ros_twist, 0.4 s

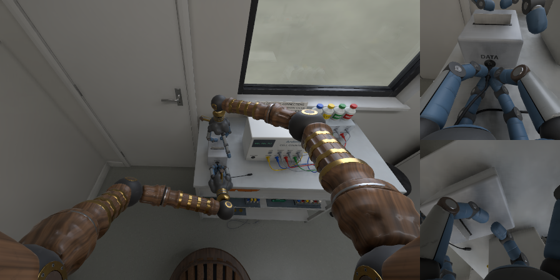R 786 -55 944, -2 -4 -100, 37 -93 3, 13, tips 0 -16 163, 144 0 159, 0 16 163, -146 0 158. L 619 -48 880, 94 7 -34, 29 -70 65, 6, tips 0 13 178, 19 0 178, 0 -12 179, -9 0 178. Base. Head 0 50. Camera 115 -1 1754, 64 0 -77, 0 -100 0

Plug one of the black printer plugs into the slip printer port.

right_twist: {linear: {x: 0.001, y: -0.001, z: 0.000}, angular: {x: 0.00, y: 0.00, z: 0.00}}
right_gripper: {position: 0.013}
right_thumb: {thumb_x: 0.000, thumb_y: 0.000, thumb_z: 0.000}
right_index: {index_x: 0.000, index_y: 0.000, index_z: 0.000}
right_middle: {middle_x: 0.000, middle_y: 0.000, middle_z: 0.000}
right_ring: {ring_x: 0.000, ring_y: 0.000, ring_z: 0.000}
left_twist: {linear: {x: 0.004, y: 0.001, z: 0.001}, angular: {x: 0.00, y: 0.00, z: 0.00}}
left_gripper: {position: 0.000}
left_thumb: {thumb_x: 0.000, thumb_y: 0.000, thumb_z: 0.000}
left_index: {index_x: 0.000, index_y: 0.000, index_z: 0.000}
left_middle: {middle_x: 0.000, middle_y: 0.000, middle_z: 0.000}
left_ring: {ring_x: 0.000, ring_y: 0.000, ring_z: 0.000}
cmd_vel: {linear: {x: 0.000, y: 0.000}, angular: {z: 0.000}}
head: {pan: 0.00, tilt: 0.00}
